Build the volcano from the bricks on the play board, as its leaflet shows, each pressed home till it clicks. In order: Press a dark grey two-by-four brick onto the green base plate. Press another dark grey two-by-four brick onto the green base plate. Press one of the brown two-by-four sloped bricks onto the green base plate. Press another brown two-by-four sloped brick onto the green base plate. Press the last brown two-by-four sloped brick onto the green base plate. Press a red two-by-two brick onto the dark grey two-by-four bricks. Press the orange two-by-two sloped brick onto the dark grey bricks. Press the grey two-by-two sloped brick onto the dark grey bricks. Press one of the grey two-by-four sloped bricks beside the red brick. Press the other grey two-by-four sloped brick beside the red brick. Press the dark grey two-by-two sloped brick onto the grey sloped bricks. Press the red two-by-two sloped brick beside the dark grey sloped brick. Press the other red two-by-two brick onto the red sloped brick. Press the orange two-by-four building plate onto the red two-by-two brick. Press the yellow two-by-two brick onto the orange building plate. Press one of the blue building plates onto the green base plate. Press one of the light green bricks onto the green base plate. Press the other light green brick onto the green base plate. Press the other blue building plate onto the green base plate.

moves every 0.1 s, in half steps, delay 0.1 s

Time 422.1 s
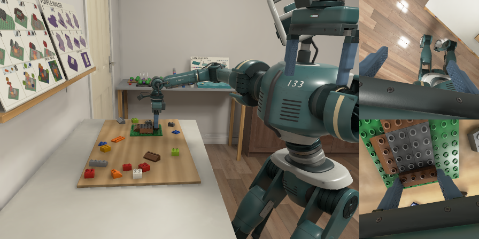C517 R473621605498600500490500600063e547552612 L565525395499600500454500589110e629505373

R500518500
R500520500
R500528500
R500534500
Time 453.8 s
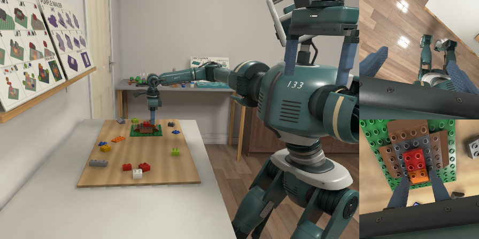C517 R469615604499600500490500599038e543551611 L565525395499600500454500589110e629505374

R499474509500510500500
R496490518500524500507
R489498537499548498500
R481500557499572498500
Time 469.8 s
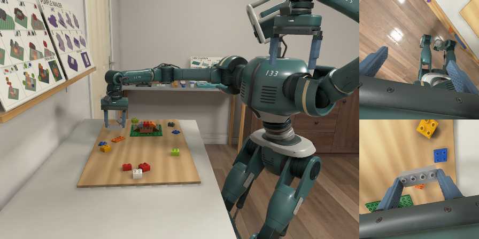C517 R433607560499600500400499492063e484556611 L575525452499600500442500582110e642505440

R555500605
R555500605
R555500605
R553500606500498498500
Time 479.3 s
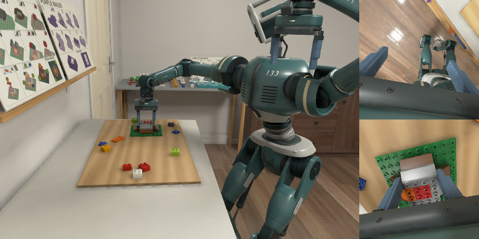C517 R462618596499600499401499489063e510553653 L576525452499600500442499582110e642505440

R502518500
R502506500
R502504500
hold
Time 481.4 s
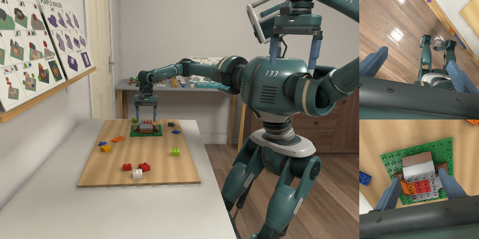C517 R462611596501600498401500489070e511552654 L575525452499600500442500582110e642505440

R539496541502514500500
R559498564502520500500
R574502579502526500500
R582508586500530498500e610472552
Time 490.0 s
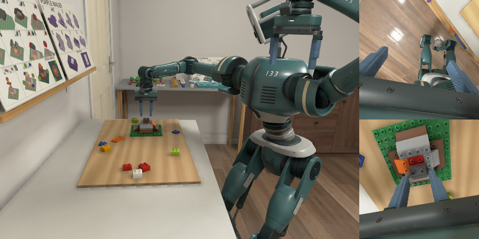C517 R460607607500600500401500489036e516550657 L575525452499600500442500582110e642505440

R495488422500496500505
R494498393500494500500
R494500375500492500500
R493500367500492500500
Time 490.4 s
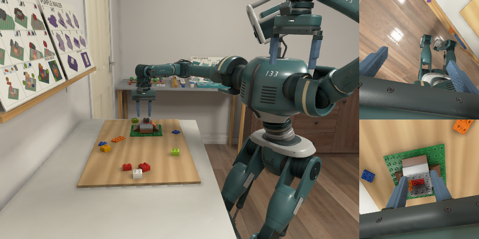C517 R459605586501600500401501485041e502556646 L575525452499600500442500582110e642505440

R492502365498494500500
R492508365498494500500e440520402
R495516367500492500500
R493522367500492502500
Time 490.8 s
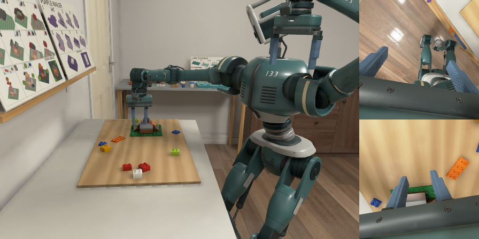C517 R458606557501600500402501480041e489561623 L575525452499600500442500582110e641506440

R495526367498494502500
R493528367498494500500
R492528365498492500500
R492528365500492502500
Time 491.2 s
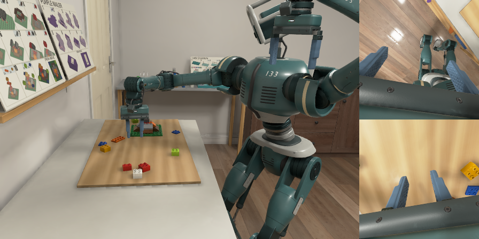C517 R456611531501600500403501476041e484564604 L575525452499600500442500582110e641506440

R493528369498492502500
R493528379498494502500
R492524398498494502500
R495516430
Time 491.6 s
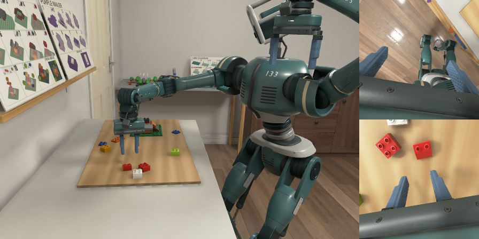C517 R455616504501600500404501471041e486565575 L575525452499600500442500582110e641506440

R496512460
R495506485
R497502496
hold
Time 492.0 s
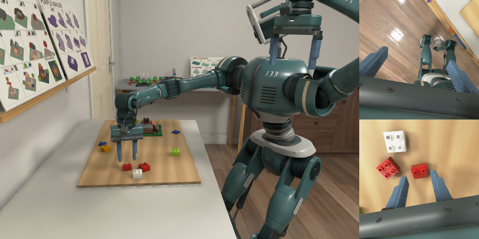C517 R454618496500600500405500470041e490564562 L575525452499600500442500582110e641506440

hold
hold
R496510503502500500500
R494522503
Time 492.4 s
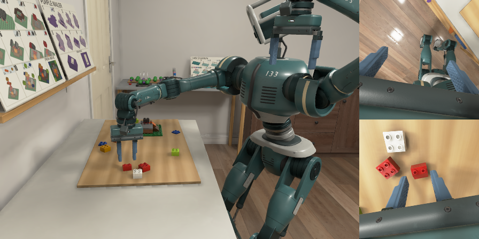C517 R454619497500600500405500470041e490564562 L575525452499600500442500582110e641506440

R496530503
R500530500
R500522500
R500512500500500500476
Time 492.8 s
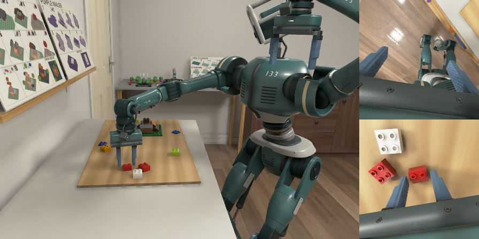C517 R454624497501600500405501470041e491566562 L575525452499600500442500582110e641506440

hold
hold
hold
R500498500
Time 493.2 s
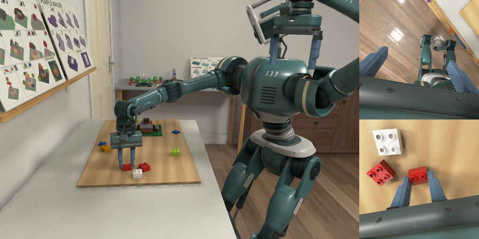C517 R454625497501600500405501470031e491567561 L575525452499600500442500582110e641506440

R500484500
R500464500
R498442502500504500500
R500428510500510500500
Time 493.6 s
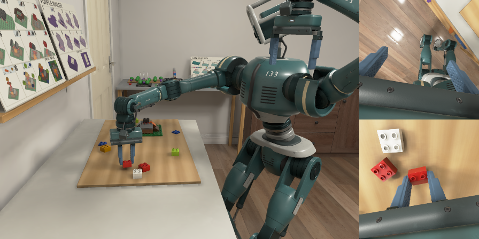C517 R454620497500600500405500470030e491566562 L575525452499600500442500582110e641506440

R502428530500528500500
R502438555500550500500
R505462578500574500500
R506484597500592498500
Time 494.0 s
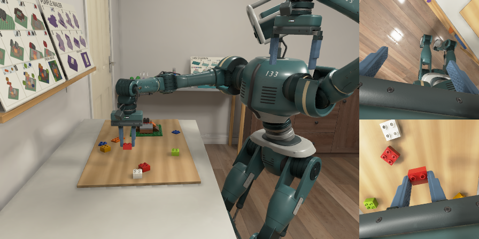C517 R454606505499600500400499497030e487560570 L575525452499600500442500582110e641506440

R508498606500600498500
R507500611500604498500
R509502610500604498500
R509502608500602498500
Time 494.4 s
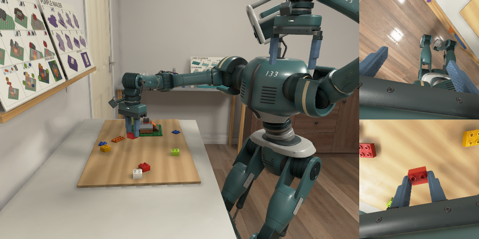C517 R456605531500600500431500572030e484563600 L575525452499600500442500582110e641506440

R507502611502602498500
R507502611502602498500
R507502609500602498500
R507504611500604498500
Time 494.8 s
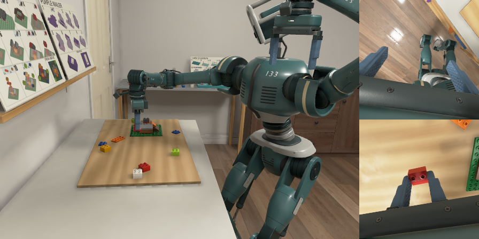C517 R457605552500600500490500599030e487564616 L575525452499600500442500582110e641506440

R507504611502604500500
R507504611502604500500
R507504611500602498500
R507504609500600498500
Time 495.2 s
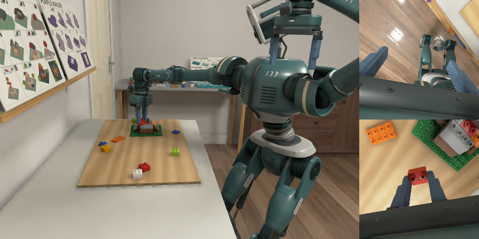C517 R459606575500600500562500578030e496561636 L575525452499600500442500582110e641506440

R507504600500596500500
R505504591502588500500
R505502566502562500500
R502502542500538500500
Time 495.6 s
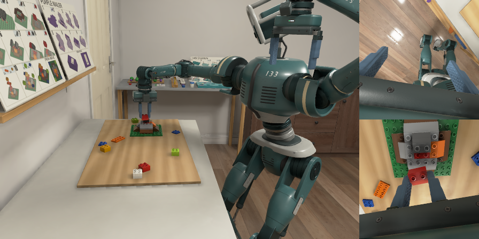C517 R460607596500600500597500523030e508554651 L575525452499600500442500582110e641506440

R500502520500518500500
hold
hold
hold
R504506499500500500500
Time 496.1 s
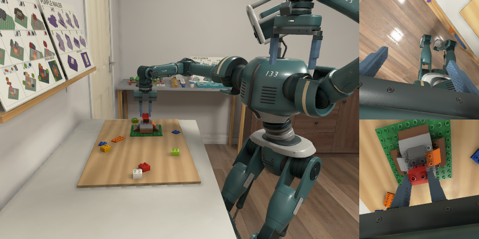C517 R461607600500600500599500511030e511552654 L575525452499600500442500582110e641506440

R508512500
R507520503
R500526502
R500524502
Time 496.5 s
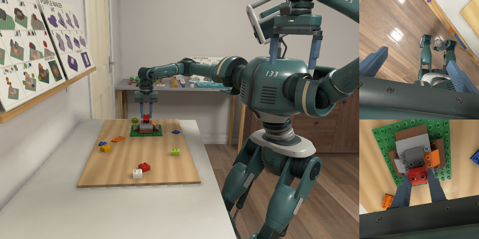C517 R462610600500600500599500511030e512552655 L575525452499600500442500582110e641506440

R500520500
R500518500
R500520500
R500526500
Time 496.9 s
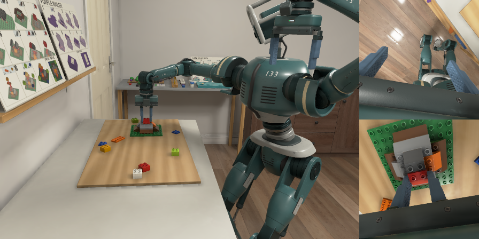C517 R462613600500600500599500511030e512552655 L576525452499600500442500582110e641505440

R500532500
R500526500
R500524500
R500514500
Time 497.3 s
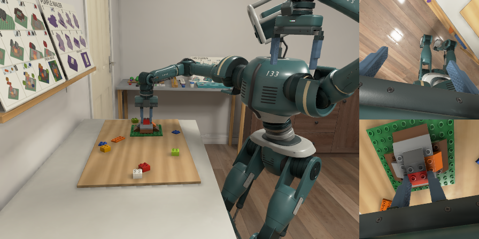C517 R461614600500600500599500511030e512552654 L576525452499600500442499582110e642506440

R500506500
R500504500
hold
R500502500
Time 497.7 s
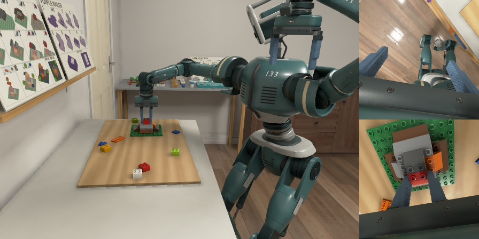C517 R461614600500600500599500511030e512552654 L575525452499600500442500582110e641506440

hold
R500502500500500500510
R500502500500500500507
hold
hold
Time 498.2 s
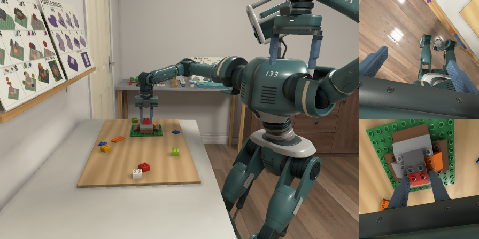C517 R461615600500600500599500511037e512552654 L575525452499600500442500582110e641506440

R500498500
R500482500
R500460498
R501436484500492500500
R503418463500480500508
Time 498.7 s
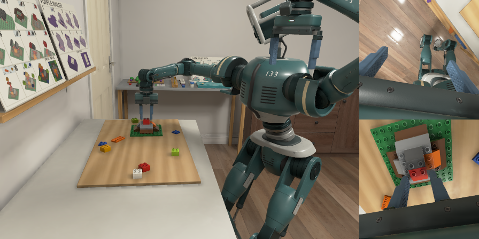C517 R462609599500600500599500511037e512552655 L575525452499600500442500582110e641506440

R505412430500460498500
R507414399500440498500e430522432
R509434378500428500500
R510456370500424500500
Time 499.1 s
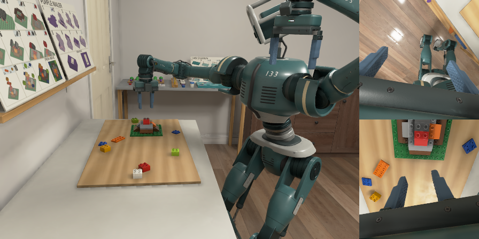C517 R463590583500600500590500545045e503555646 L575525452499600500442500582110e641506440

R511482366500420500500e432502393
R511504366500420500500e445486396
R511528366500420500500e458498398
R511550366498422500500e468514396
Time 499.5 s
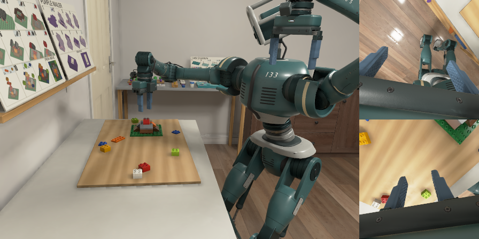C517 R465589551501600501543499590045e487556618 L575524452499600500442500582110e641505440

R513566365498420500500
R511574367498420500500
R511576367498420500500
R511576369498422502500
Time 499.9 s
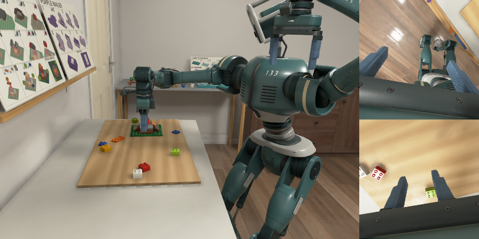C517 R467601526501600501492499600045e483560600 L575525452499600500442500582110e642505440

R510574374498426502500
R509570388498434500500
R507554419498452500500
R503536451498470502500
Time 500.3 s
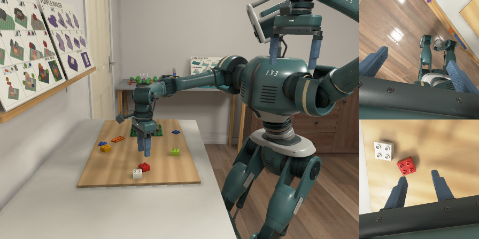C517 R470616500501600501444500583045e486564575 L575525452499600500442500582110e642505440

R500518478498486502500
R500508492498496500500
hold
R498500500
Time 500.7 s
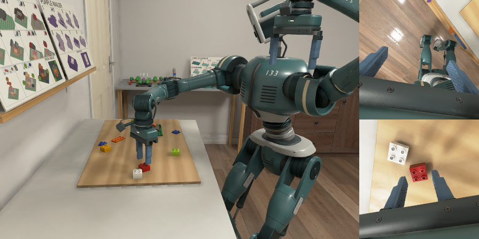C517 R470619496500600500436500577045e488566568 L575525452499600500442500582110e642505440

R498502502
R500510502500502500500
R502520502500504500495
R502528500
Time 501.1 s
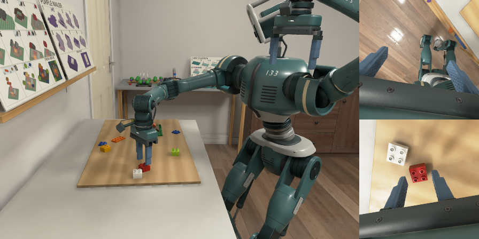C517 R470620496500600500437500577045e488566568 L575525452499600500442500582110e642505440

R500530500
R500522500
R500512500500500502477
hold
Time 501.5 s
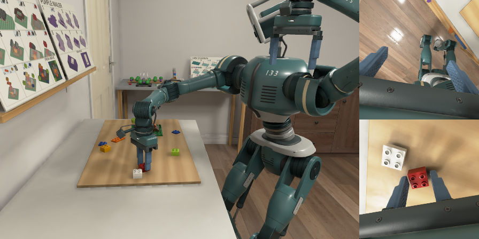C517 R470625496500600500437500578032e489569568 L575525452499600500442500582110e642505440

hold
hold
R500498502
R499484515500502500500
R496464533500506498500
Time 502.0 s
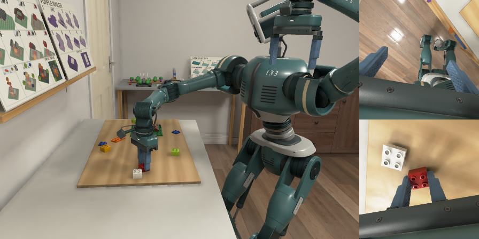C517 R470625496500600500437500578030e489569568 L575525452499600500442500582110e642505440

R494442564500510498500
R493426589500514500500
R490422608500516500500
R490430618500518498500
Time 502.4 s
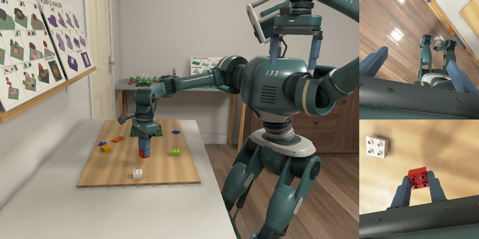C517 R469612511499600500444500583030e484563588 L575525452499600500442500582110e642505440

R489454624502518498500
R489476624502518498500
R489492624502518498500
R489498624502520500500
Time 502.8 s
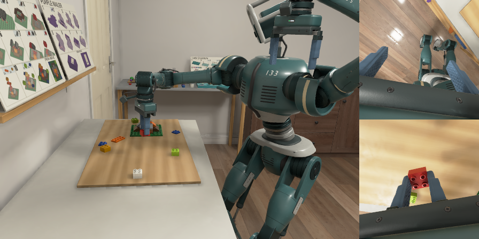C517 R467604534500600500454500589030e484561606 L575525452499600500442500582110e642505440

R489500624502520500500
R489500624500518500500
R489500622500518498500
R489500622500518500500
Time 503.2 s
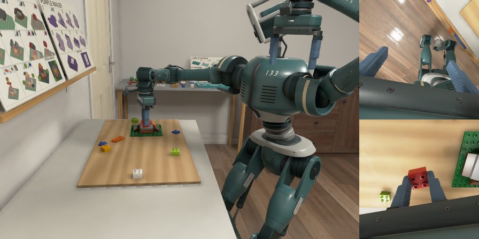C517 R464603564500600500469500595030e495558635 L575525452499600500442500582110e642505440

R489500622502518500500
R489500622502518500500
R490502616500518500500
R491504603500516500500
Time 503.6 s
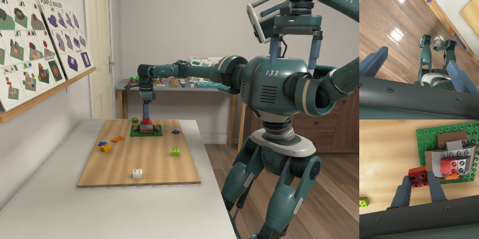C517 R462603587500600500480500598030e505554648 L575525452499600500442500582110e642505440

R494508576502512500500
R497512545502508500500
R498508521
hold
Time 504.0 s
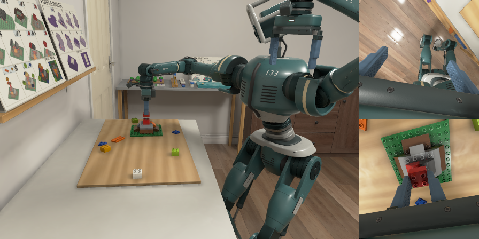C517 R461605604500600500489500599030e514550656 L575525452499600500442500582110e642505440

hold
hold
R500504498498498500500
R499508496
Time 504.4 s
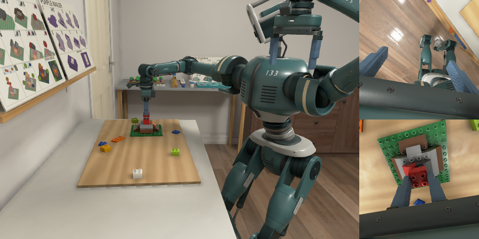C517 R461605604500600500489500599030e515550657 L575525452499600500442500582110e642505440

R499512496
R500512498
R500516500
R500518500
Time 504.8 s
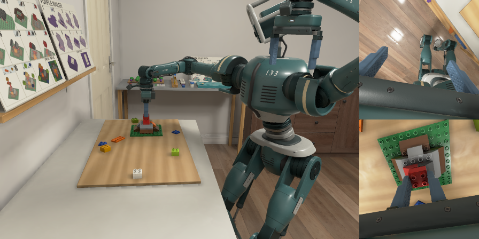C517 R461608604500600500489500599030e514550656 L575525452499600500442500582110e642505440

R500524500
R500526500
R500526502500498500500
R500524502
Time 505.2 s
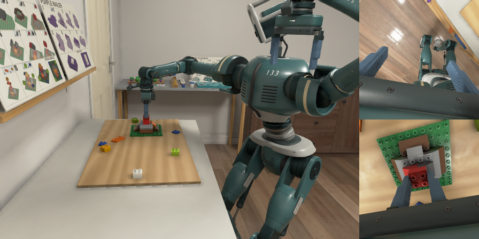C517 R461608604499600500489500599031e514550656 L576525452499600500442499582110e642505440

R500514502
R500506502
R500504500
hold
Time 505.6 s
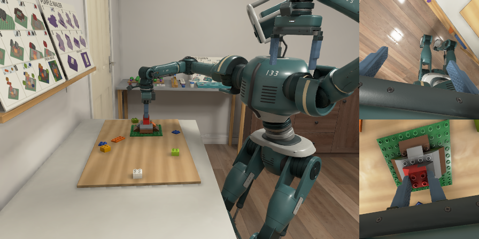C517 R461608604499600500489500599030e515550656 L575525452499600500442500582110e642505440

hold
hold
R500500500500500500500
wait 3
R500500500500500500510
R500500500500500500509
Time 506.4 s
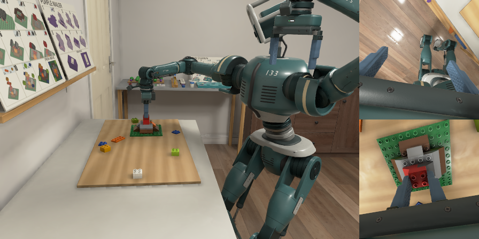C517 R461608604499600500489500599030e515550657 L575525452499600500442500582110e642505440

hold
hold
R500496500
R500482500
R500464498500500498500
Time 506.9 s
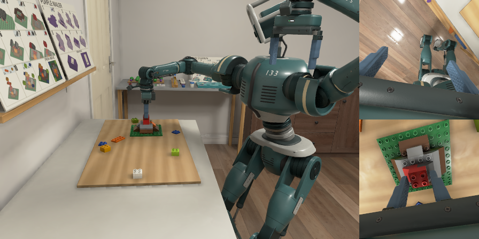C517 R461608604499600500489500599039e515550657 L575525452499600500442500582110e642505440

R497452496500502498500
R489456488500506500538
R474476470500514500500
R458502449502524500500
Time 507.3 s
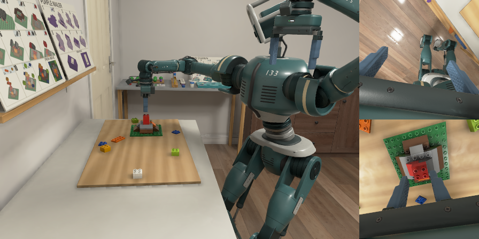C517 R460599603500600499491501600039e513550656 L575525452499600500442500582110e642505440

R442522430502536500500
R433538419500542500500
R430554414500542500500
R431564416500542500500
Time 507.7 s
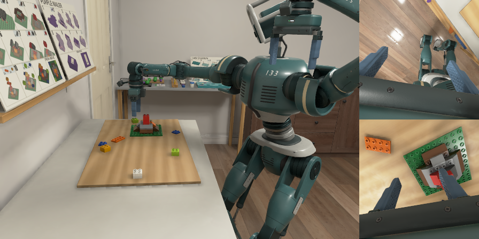C517 R448603589500600500515500599075e500557642 L575525452499600500442500582110e642505440

R433566419500540500500
R444556433500534502500
R461540455500524502500
R477524476500514502500
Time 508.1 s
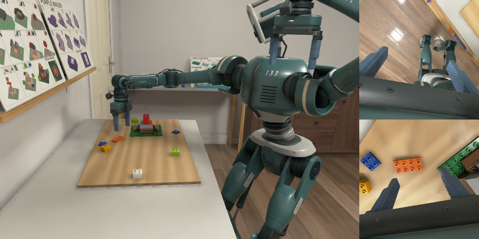C517 R434617571501600500544499590077e488565620 L575525452499600500442500582110e642505440

R490512490
hold
hold
hold
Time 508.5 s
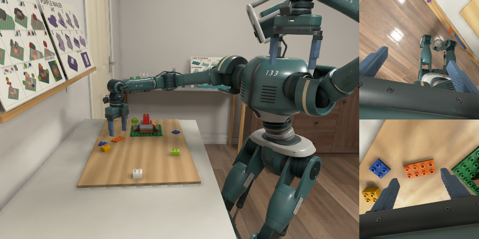C517 R432619569501600500548499588077e488566618 L575525452499600500442500582110e642505440

hold
R499520504500502500500
R497538507500502502495
R499538504
R500526500
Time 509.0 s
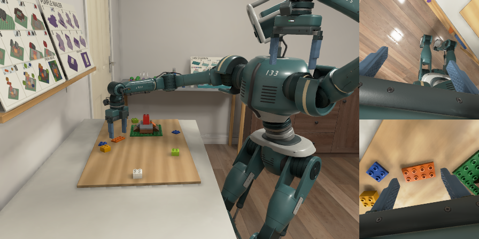C517 R431623570500600500549500587075e488567618 L575525452499600500442500582110e642505440

R500516500
R500510500
hold
R500502500500500500477
